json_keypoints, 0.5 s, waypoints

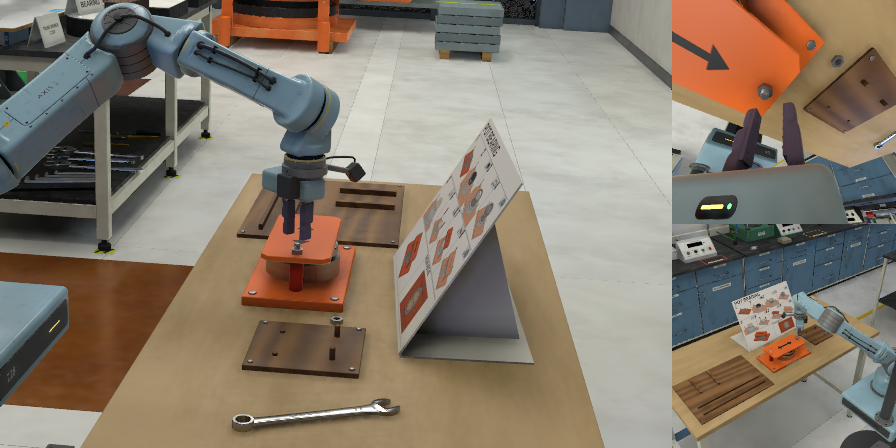R 578 156 114, 1 -1 -100, 76 -65 2, 27. Base. Camera 770 -1450 641, -8 95 -30, 99 10 4
{"arm": {"points": [577.0, 157.8, 234.0, 560.2, 171.4, 113.6, 596.0, 141.0, 114.4]}, "base": [0.0, 0.0, 0.000]}

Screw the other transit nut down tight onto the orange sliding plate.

{"arm": {"points": [597.6, 133.1, 226.4, 576.3, 124.5, 106.3, 621.2, 138.1, 106.6]}, "base": [0.0, 0.1, 0.001]}
